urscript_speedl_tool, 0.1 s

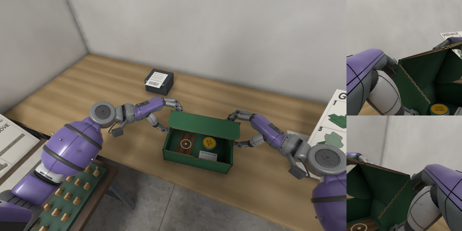R 192 427 295, -64 71 30, -25 -56 79, 61, tips 16 9 125, 21 86 125, 4 84 125, -12 85 122. L 2 427 343, 70 71 -4, -60 56 -58, 61, tips 15 -9 124, 21 -86 125, 4 -85 125, -13 -85 121. Base. Camera 570, 0 76 65, 100 0 0

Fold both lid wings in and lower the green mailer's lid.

speedl(in_tool([0.006, -0.068, 0.029, -0.38, -0.32, -0.35]), a=5) # right
rq_move(110) # right
set_thumb([-0.002, 0.042, -0.011]) # right
set_index([0.000, -0.038, -0.001]) # right
set_middle([0.000, -0.014, -0.004]) # right
set_ring([0.000, -0.040, 0.000]) # right
speedl(in_tool([-0.008, 0.061, 0.026, 0.42, -0.29, 0.43]), a=5) # left
rq_move(99) # left
set_thumb([0.000, 0.000, 0.000]) # left
set_index([0.000, 0.014, -0.001]) # left
set_middle([0.000, 0.000, 0.000]) # left
set_ring([0.000, 0.000, 0.000]) # left
set_base([0.000, 0.000, 0.00])
